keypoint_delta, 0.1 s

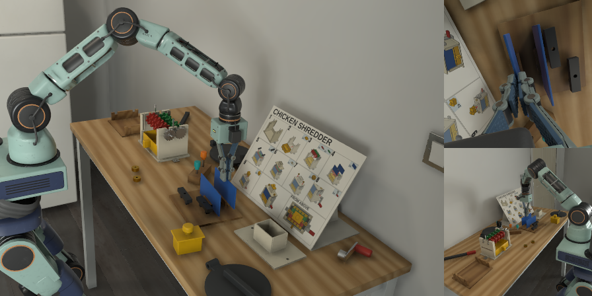R 60 720 1329, 1 100 -1, -90 0 -43, 3. Base. Camera 827, 3 43 90, 100 -7 0

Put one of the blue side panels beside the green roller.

R497454507497500498505500502
